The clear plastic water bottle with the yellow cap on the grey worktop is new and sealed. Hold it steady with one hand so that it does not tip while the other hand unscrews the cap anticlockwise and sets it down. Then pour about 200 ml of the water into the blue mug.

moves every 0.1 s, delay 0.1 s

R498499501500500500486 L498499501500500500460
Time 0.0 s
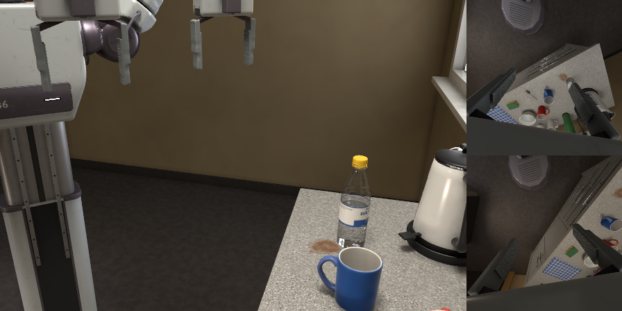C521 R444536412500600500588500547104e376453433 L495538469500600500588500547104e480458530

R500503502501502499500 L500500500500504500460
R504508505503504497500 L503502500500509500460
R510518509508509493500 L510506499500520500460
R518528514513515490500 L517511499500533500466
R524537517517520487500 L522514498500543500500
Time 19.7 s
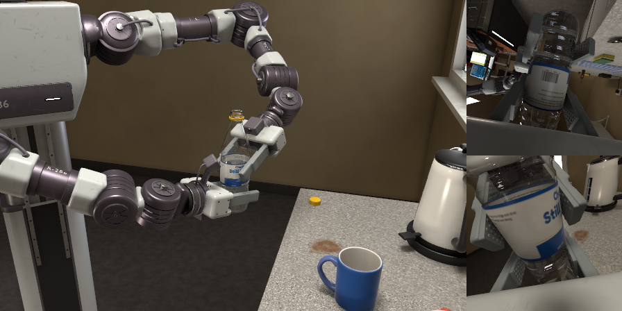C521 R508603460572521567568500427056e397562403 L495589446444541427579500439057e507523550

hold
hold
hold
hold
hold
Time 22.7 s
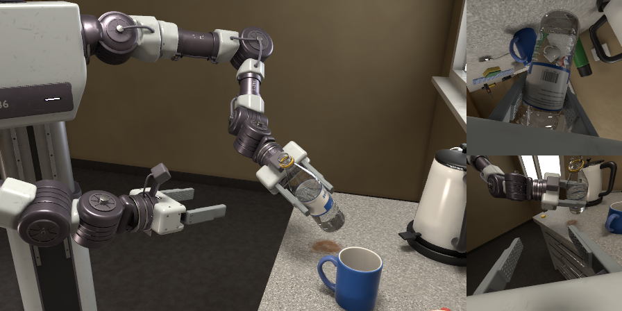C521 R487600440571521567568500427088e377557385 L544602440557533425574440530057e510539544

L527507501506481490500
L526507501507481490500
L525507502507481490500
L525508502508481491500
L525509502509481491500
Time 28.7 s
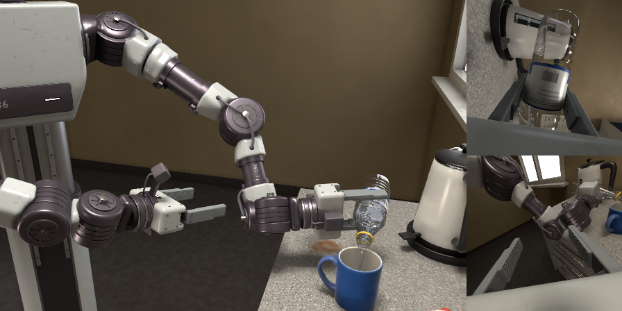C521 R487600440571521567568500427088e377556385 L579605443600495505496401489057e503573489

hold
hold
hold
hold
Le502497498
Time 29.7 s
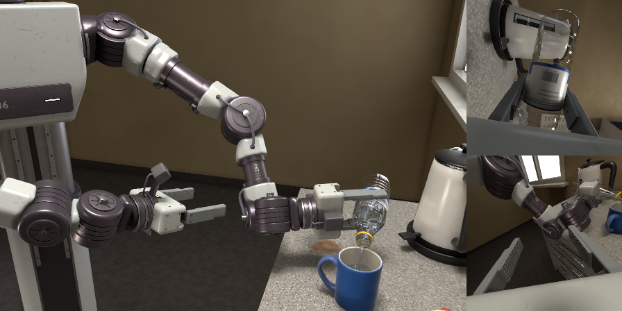C521 R487600440571521567568500427088e377557384 L578605443600495504495401489057e504572488

L497502502495500502500e501498503
L498506502491500503500
L498509502488500504500e503498508
L498513503485500506500e503500511
L497511501483500507500
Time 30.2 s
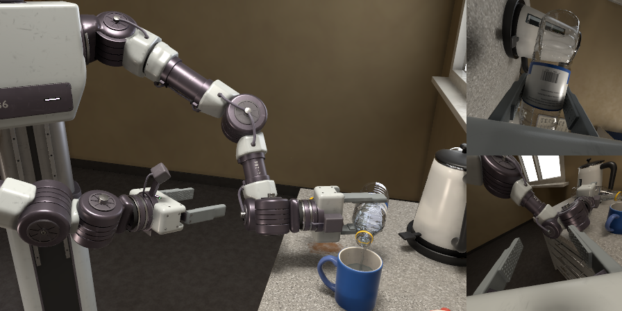C521 R487600440571521567568500427088e377557385 L579609444600500505500400500057e504571490

L497510500481500507500
L496508499480500508500
L497505498478500508500
L500500497477501509500
L503496495476501509500
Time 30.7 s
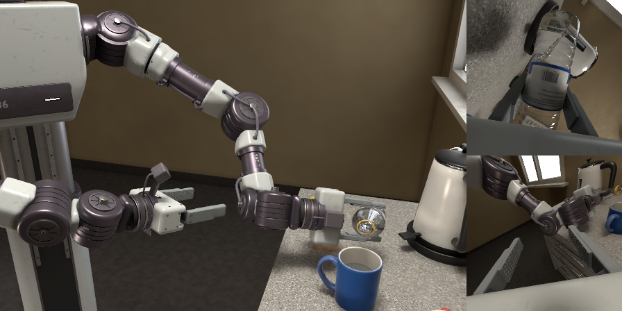C521 R487600440571521567568500427088e377556385 L578614443599516502514408538057e505573498

L507493495476500509500
L508494494476500509500
L509494493476500509500
L509495493475500509500
L509496494475500510500
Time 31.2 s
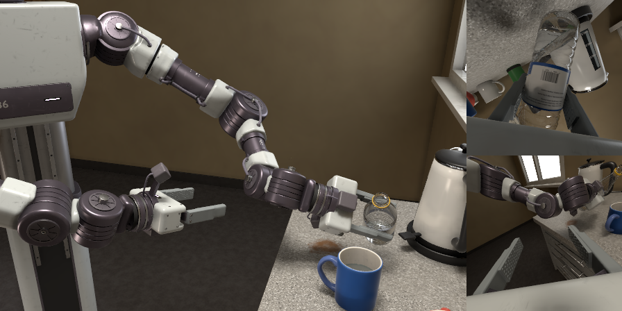C521 R487600440571521567568500427088e377556385 L583612439595531492527436572057e504575510

L508497494475501510500
L508497494475501509500
L508499493476500509500
L508501493476500509500
L507503494479500508500
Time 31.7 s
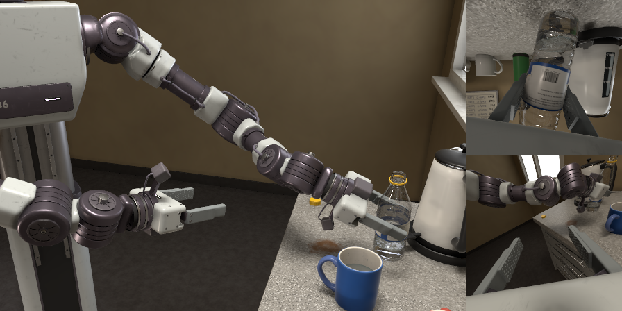C521 R487600441571521567568500427088e377557385 L588612435588540475535478591057e500581516

L505506496484500506500
L502509498490500503500
L500510499
L499508500499500500500
L499504500
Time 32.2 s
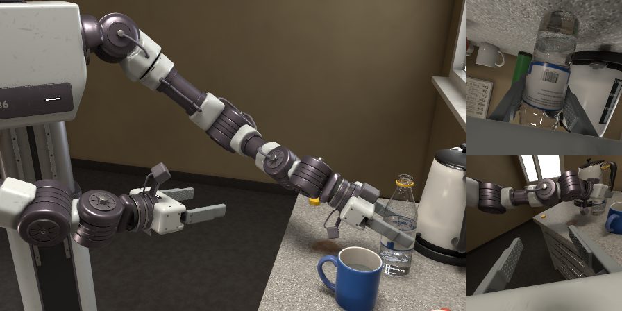C521 R487600440571521567568500427088e377557385 L590617434585541467536500593057e496586515

L498502501
hold
hold
hold
L498500501500500500517
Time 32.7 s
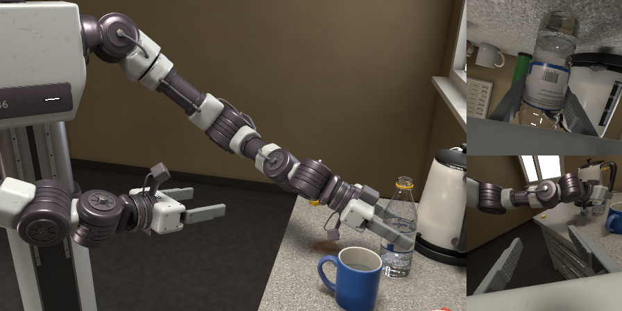C521 R487600440571521567568500427088e377556385 L591618434585540467536500593057e496586515

hold
hold
hold
hold
hold
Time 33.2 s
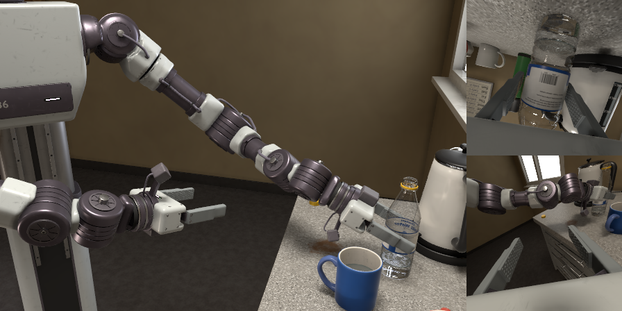C521 R487600440571521567568500427088e377557385 L591618434585540467536500593074e495586515

L497499501500500500514e503497499
L492498503e502498504
L484496506
L473495511
L465492514500500500500
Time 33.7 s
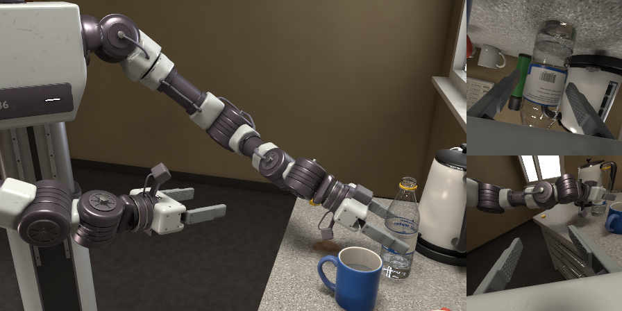C521 R487600440571521567568500427088e377557385 L588618435585540467536500593088e496586518

L461486516
L460479515
L463472514
L468470512
L477475509
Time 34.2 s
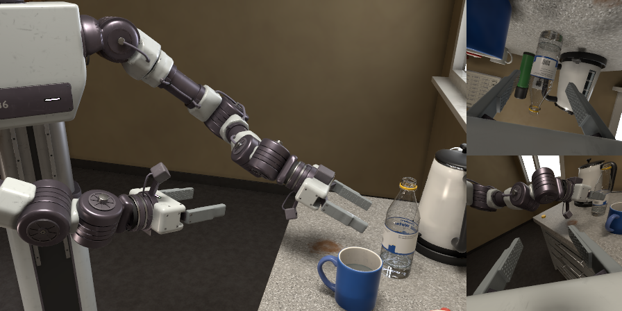C521 R487600440571521567568500427088e377557385 L567609443585541467536500593088e493584533

L485484505
hold
L497497501
hold
hold
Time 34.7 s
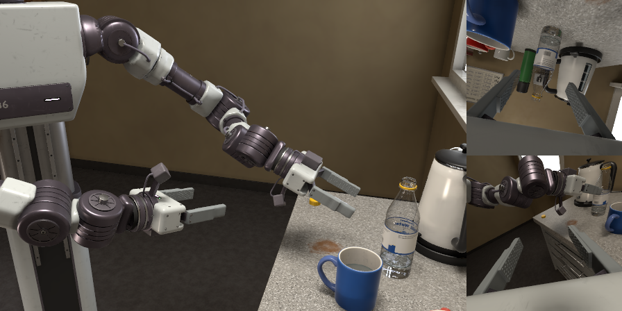C521 R487600440571521567568500427088e377557385 L563603444585541467536500593088e494581537

hold
hold
L499499501e502498498
L500500500
hold
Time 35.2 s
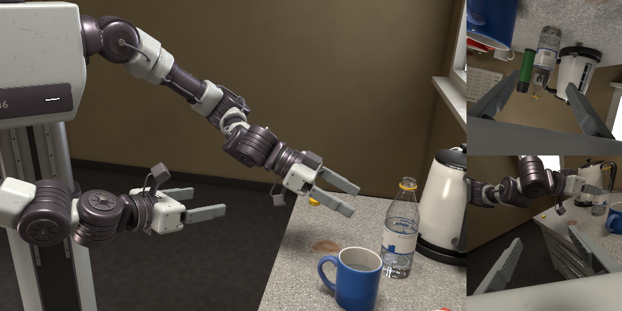C521 R487600440571521567568500427088e377557385 L563603445585541467536500593088e495581537

hold
hold
hold
hold
hold
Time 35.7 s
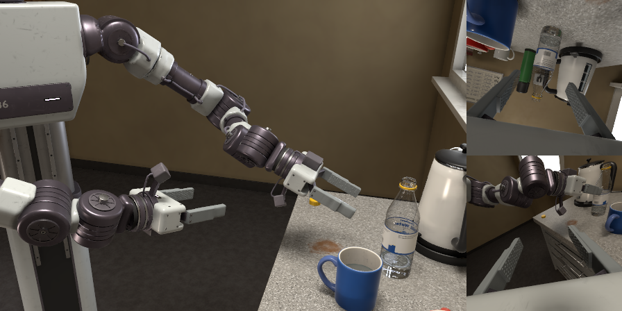C521 R487600440571521567568500427088e377557385 L563604444585541467536500593088e495580537

hold
hold
hold
hold
hold
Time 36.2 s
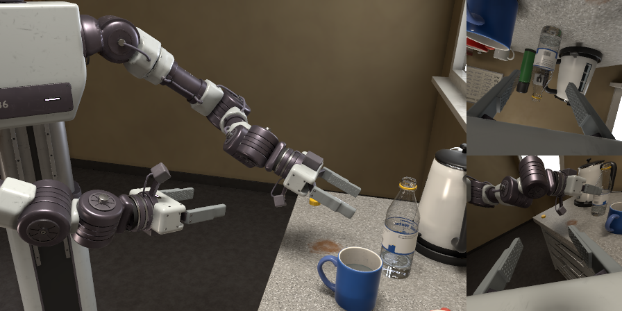C521 R487600440571521567568500427088e377557385 L563604444585541467536500593088e495580537

hold
hold
hold
hold
hold
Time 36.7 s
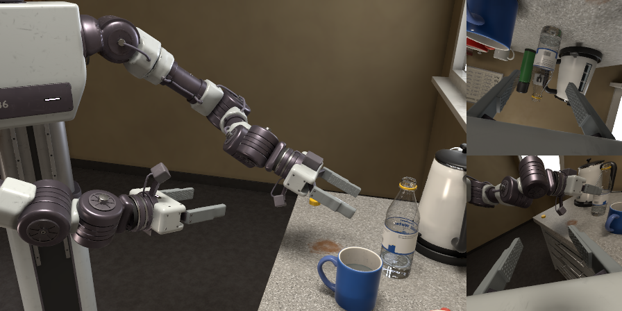C521 R487600440571521567568500427088e377557385 L563604444585541467536500593088e495580537

done
